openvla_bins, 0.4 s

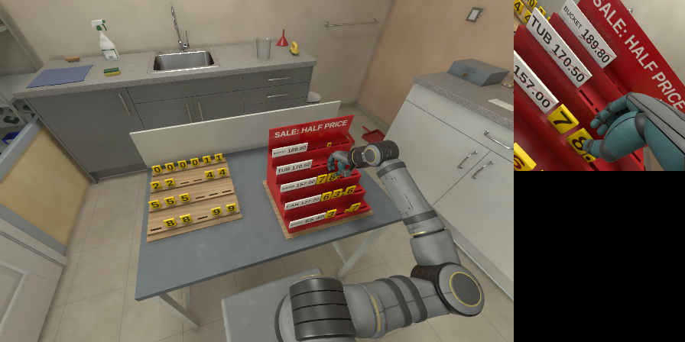R 281 0 749, 0 64 77, -33 -73 60, 17, tips 12 24 104, 18 55 105, 3 54 105. Base. Head -17 46. Camera 703, 0 -70 -72

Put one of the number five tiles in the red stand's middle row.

73 135 109 127 128 128 57 128 128 128 128 128 128 128 128 128 128 128 128 128 128
